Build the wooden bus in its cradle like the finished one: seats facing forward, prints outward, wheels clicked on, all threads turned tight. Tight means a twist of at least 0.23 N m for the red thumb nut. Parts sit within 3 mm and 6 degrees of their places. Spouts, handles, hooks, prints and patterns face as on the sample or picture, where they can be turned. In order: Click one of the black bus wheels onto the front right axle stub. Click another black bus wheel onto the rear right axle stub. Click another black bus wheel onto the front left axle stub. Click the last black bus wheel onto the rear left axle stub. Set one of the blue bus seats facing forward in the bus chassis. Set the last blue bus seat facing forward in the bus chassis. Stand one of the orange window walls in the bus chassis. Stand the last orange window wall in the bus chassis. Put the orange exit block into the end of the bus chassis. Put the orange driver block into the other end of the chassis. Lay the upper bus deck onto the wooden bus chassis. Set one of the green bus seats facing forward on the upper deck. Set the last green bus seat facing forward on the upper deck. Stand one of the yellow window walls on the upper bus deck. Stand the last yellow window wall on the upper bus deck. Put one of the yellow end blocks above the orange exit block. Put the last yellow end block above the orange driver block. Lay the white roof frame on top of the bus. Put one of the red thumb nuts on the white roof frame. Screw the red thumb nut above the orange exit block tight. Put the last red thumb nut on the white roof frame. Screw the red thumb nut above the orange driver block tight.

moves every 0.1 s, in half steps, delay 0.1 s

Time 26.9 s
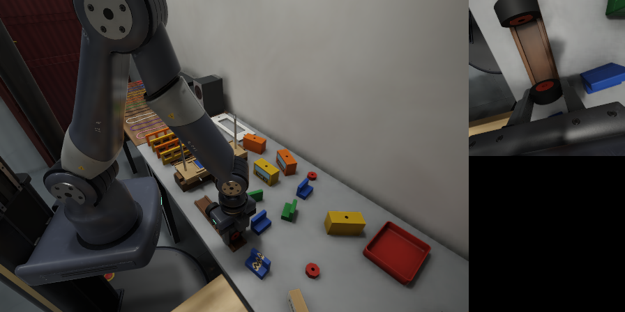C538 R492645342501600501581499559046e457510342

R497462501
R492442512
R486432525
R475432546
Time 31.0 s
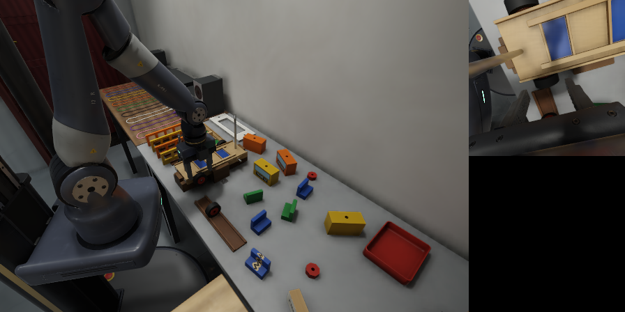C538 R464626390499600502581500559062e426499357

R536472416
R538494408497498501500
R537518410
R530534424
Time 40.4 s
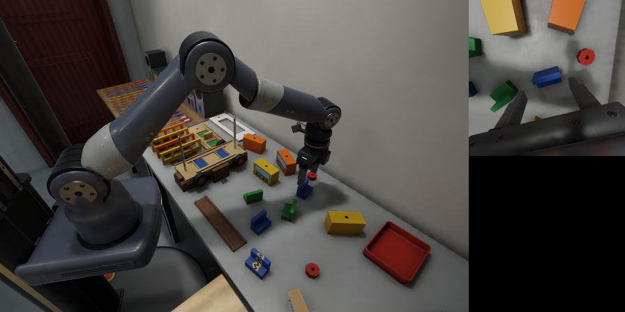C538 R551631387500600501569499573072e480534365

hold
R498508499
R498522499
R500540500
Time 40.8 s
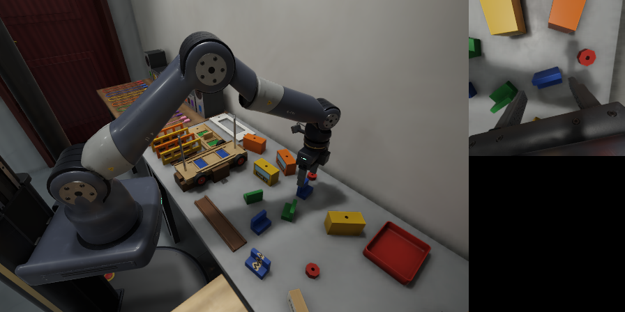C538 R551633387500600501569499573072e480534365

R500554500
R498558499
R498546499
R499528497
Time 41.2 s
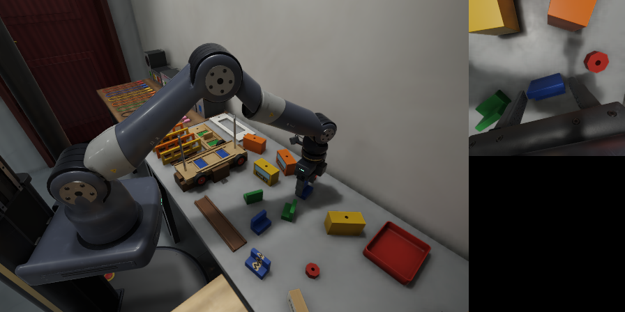C538 R552644387500600501569500573072e484539366

hold
R498500499
R498498499501500498474
R498498499
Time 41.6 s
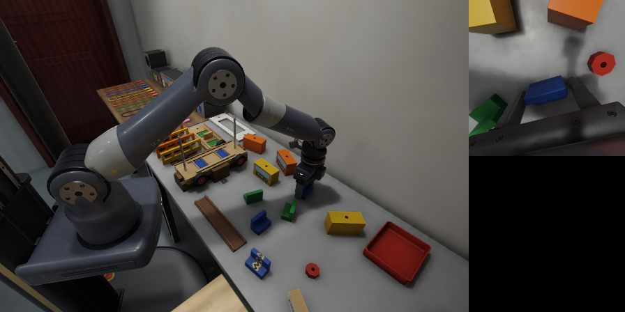C538 R552647387500600501569499573072e485541367

R498498499500500500500
hold
hold
hold
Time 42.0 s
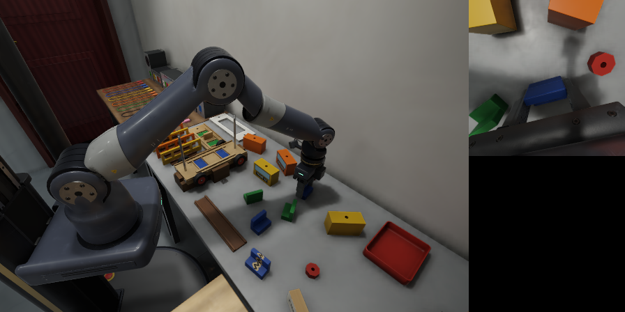C538 R552647387501600501569499573055e485541367

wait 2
R498480499500502500500
R497462498500506500500
R491446496500516500500
R481436492500526500500
R466434490500532500500
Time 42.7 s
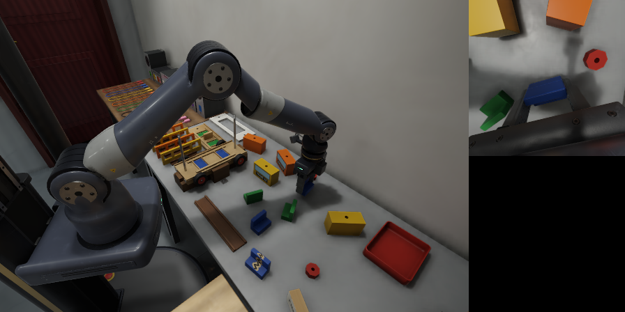C538 R551640387501600501573499568055e482537366

R453438488500536500500
R442446491500538500500
R436452492499538502500
R434458495501536503500
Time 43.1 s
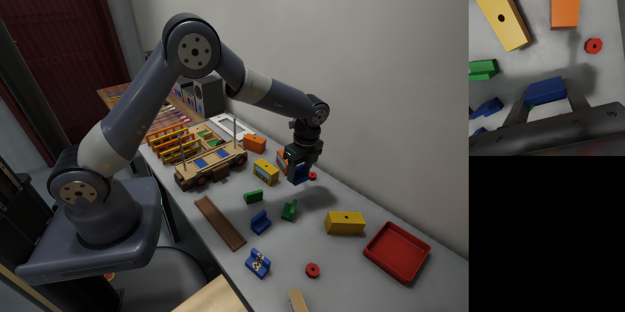C538 R541627385501600501588499547055e472524363

R429462499502536501500
R426468504500536500500
R424472510500536500500
R425476516499536502500
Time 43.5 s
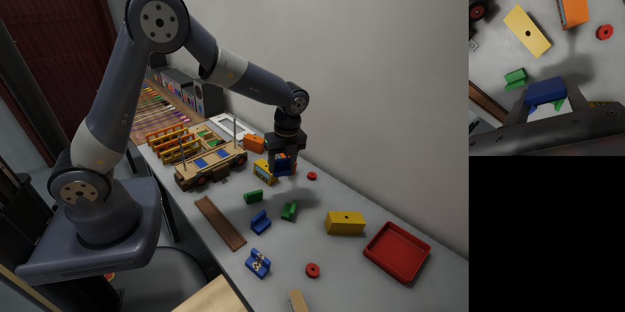C538 R526619385501600501598499521055e460514362

R426480521499538502500
R428484527500538500500
R429488532502536501500
R432492539502536501500
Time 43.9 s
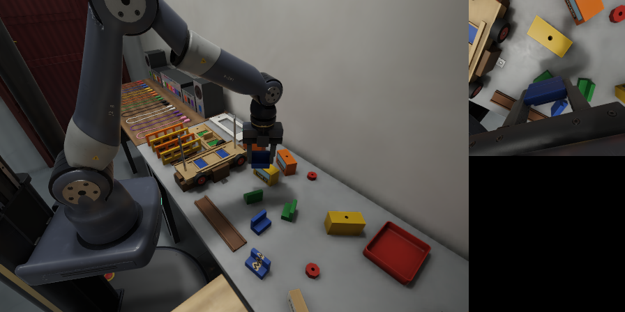C538 R511615390501600500600499493055e448507362

R436496544500538500500
R440500549500538500500
R443504554502536501500
R447508559502536501500
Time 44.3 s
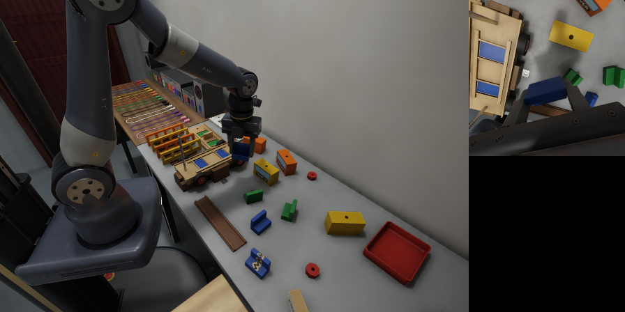C538 R496614399501600500594499466055e440504364

R454514560502538501500
R460520562500538500500
R463524564500538500500
R470532561502536501500
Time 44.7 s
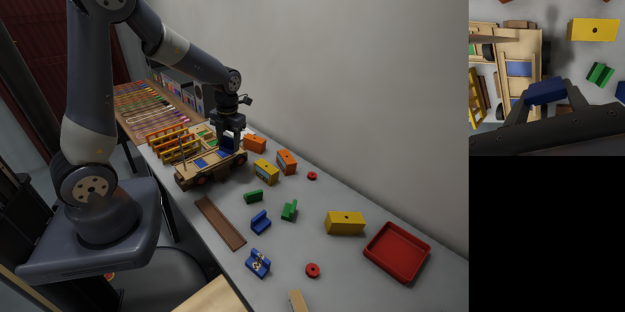C538 R486618413500600500581500441055e438505370

R477540554502534501500
R486542536502530501500
R494538520500522500500
R498520506500512500500
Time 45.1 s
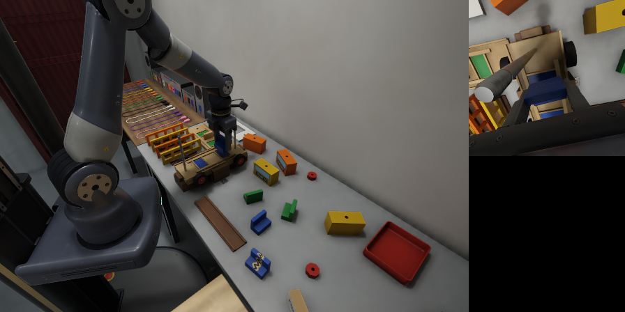C538 R481626424500600500563501422055e441509379

hold
R499498497
hold
hold
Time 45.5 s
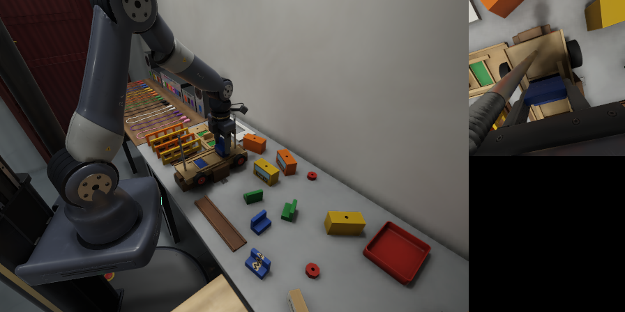C538 R481629425500600500559501419055e442511381

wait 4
R501506498501498498500
R501512498
R498516499500498500500
R498514499
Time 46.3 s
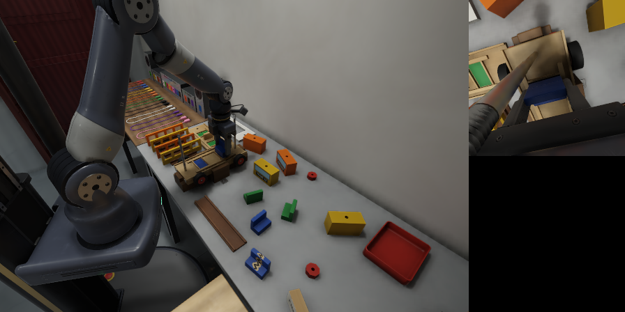C538 R481631425500600501560500420055e442511382

R499508497
R499502497
hold
hold
R499500497500500500517
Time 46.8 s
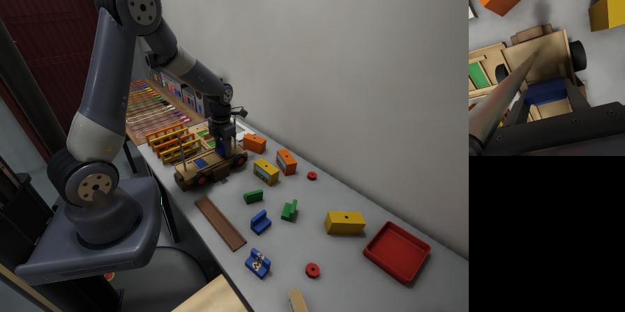C538 R481632425500600500560500420055e443512383

hold
hold
hold
hold
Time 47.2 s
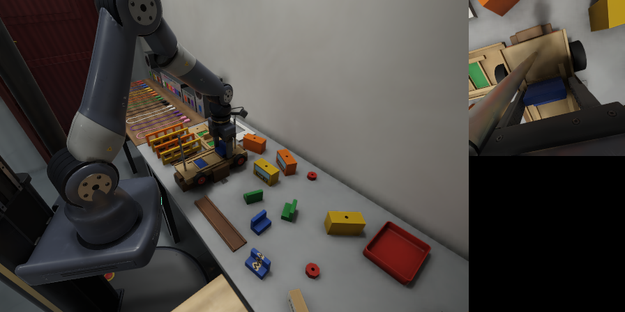C538 R481633425500600500560500420072e443512383

hold
R499488497
R499468497
R499450497
R502440494
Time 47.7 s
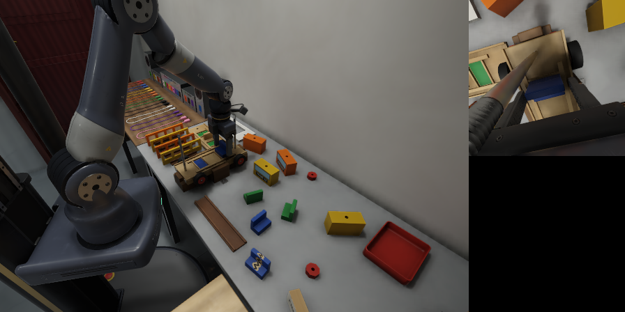C538 R481628425500600500560500420072e442511381

R508444477
R519456448500498500500
R530472424500498500460
R537484410500498500460
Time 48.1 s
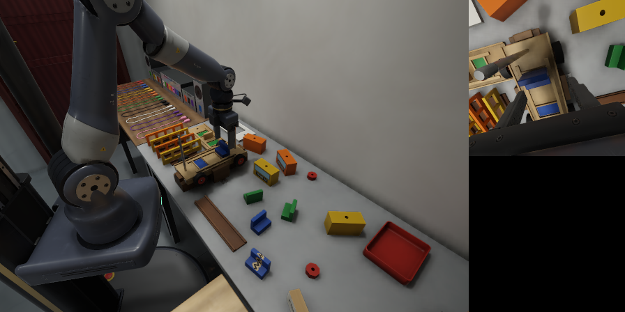C538 R485617416500600501561501421068e438505371

R537496403500496500460
R537502403
R540506402500498500500
R539510404500498500500
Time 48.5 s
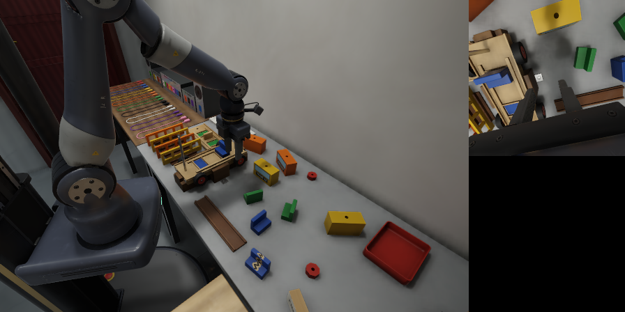C538 R492617397500600501562501422036e439503364

R538514401
R537518403498496499500
R539522404
R537526407498498499500
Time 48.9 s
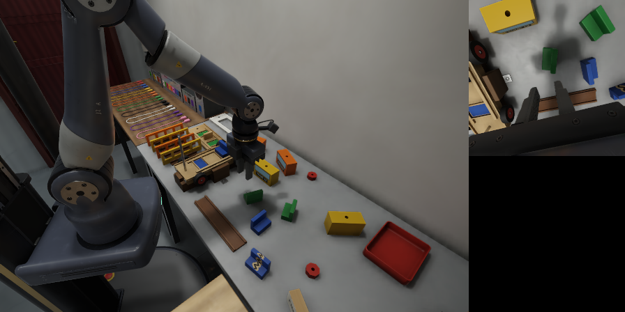C538 R501621377500600501564501423028e443504357

R536530411500498500500
R531536420500496500500
R523538439
R514534464
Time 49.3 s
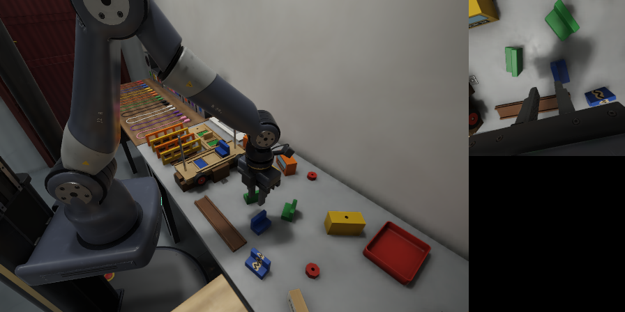C538 R509628359500600502566501425028e451507351

R506526483
hold
hold
R500498500
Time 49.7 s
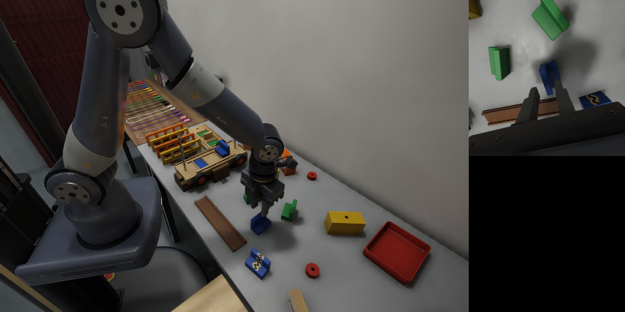C538 R510632355500600501566501425028e456509349

hold
R498506499
R498516499
R497528501
R499538502
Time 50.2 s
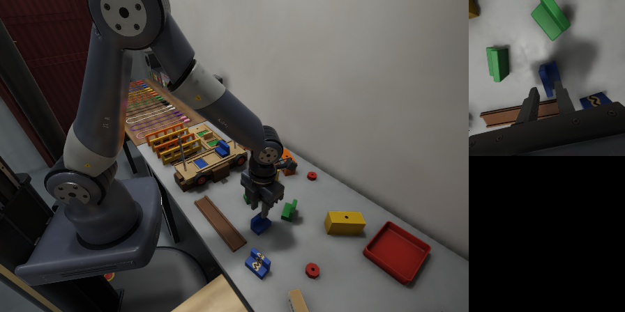C538 R510635355500600501566501425028e457510349

R499540502
R498534499
R498520499
hold
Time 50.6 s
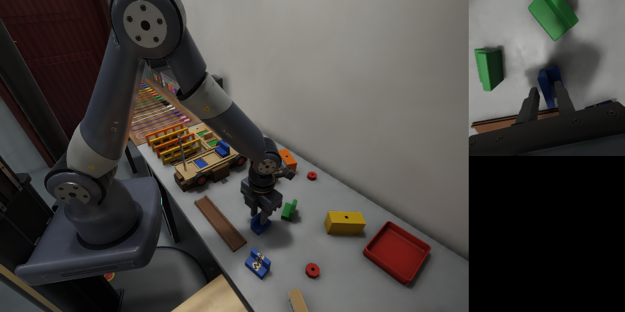C538 R510643355500600501566501425028e464515350

hold
R498498499498500499472
hold
hold
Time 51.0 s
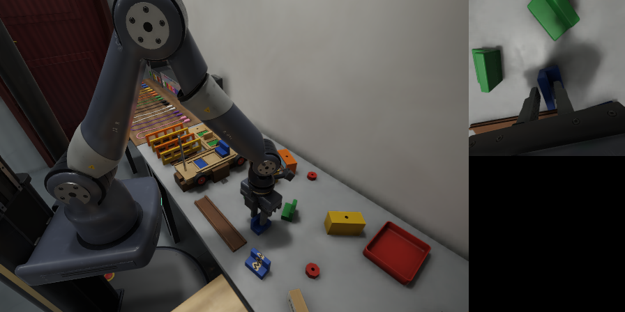C538 R510643355500600500566500425021e464515350

hold
hold
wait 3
R500482500500502500500
R500462500500506500500
